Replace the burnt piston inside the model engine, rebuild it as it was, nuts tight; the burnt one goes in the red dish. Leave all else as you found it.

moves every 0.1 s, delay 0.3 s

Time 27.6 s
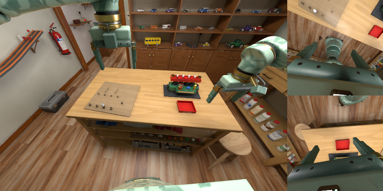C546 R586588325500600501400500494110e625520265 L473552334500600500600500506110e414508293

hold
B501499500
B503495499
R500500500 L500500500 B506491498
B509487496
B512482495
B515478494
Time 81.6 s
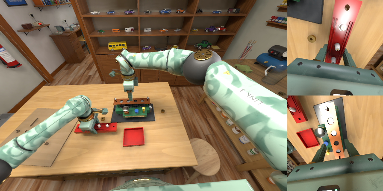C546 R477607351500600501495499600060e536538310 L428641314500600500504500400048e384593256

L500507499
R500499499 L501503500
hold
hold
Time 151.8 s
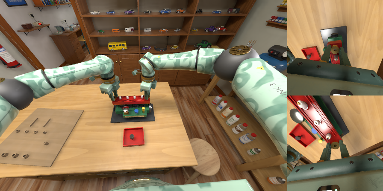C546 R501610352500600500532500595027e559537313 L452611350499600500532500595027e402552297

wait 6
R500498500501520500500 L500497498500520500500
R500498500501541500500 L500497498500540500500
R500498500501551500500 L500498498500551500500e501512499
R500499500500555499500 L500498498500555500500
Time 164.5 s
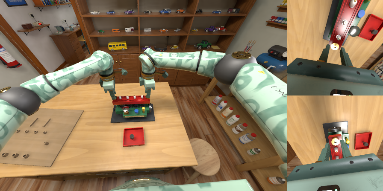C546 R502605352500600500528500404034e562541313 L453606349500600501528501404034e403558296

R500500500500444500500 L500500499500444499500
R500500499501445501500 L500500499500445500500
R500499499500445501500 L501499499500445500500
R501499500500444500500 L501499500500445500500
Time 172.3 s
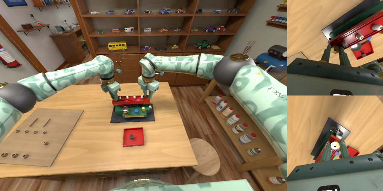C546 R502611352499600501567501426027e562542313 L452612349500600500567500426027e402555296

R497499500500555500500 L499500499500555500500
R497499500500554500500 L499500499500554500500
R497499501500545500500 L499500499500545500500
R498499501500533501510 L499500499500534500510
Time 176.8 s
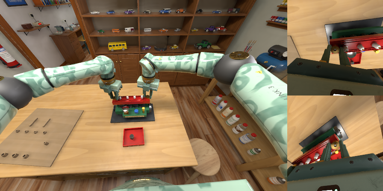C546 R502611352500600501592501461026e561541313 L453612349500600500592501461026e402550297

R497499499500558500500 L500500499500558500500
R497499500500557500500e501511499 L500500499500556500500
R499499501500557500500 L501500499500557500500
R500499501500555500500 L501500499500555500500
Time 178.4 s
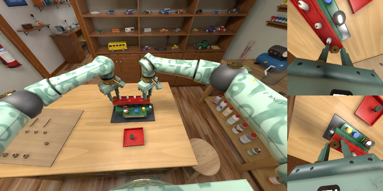C546 R502611352500600500433500426035e562549313 L453612349500600501433500426037e403561295

R500491500 L499491500
R501483499 L500482499
R503475496 L498475496
R506471491500500500519 L495471491500500500519
R514471481 L488471479
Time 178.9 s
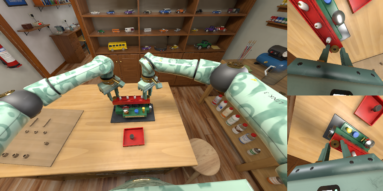C546 R502609352500600500433500426034e562548313 L452611349500600500432500426034e403561295

R522474471500500500509 L481474469499500500509
R523480469 L480480468
R521485473 L482485471
R515491480 L487492478
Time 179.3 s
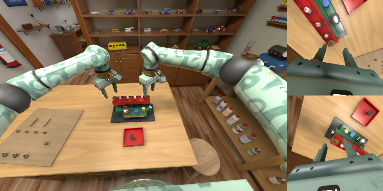C546 R505598348499600500433500426053e568541312 L450599345500600501432501426053e398553294

R510496486 L491496486
R505499493 L495499493
hold
L500500499
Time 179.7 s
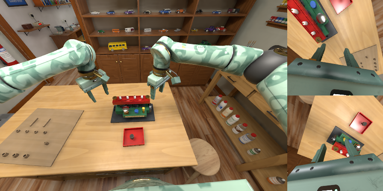C546 R514591337499600501433500426060e581537309 L442592333500600501432501426060e386549287

hold
hold
hold
hold
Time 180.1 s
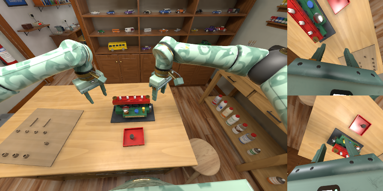C546 R515591335499600500433500426060e583537309 L441592331500600500432500426060e385548286

hold
hold
hold
hold
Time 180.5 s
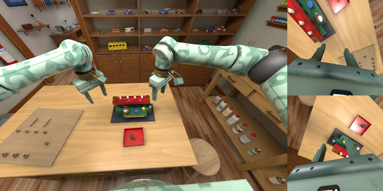C546 R515591335500600500433500426060e583537309 L441592331500600500432500426060e385548286

hold
hold
hold
hold
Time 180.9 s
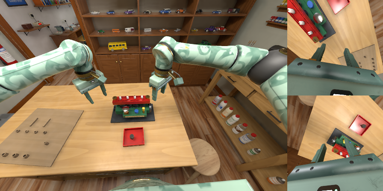C546 R515591335500600500433500426060e583537309 L441592331500600500432500426060e385548286

done
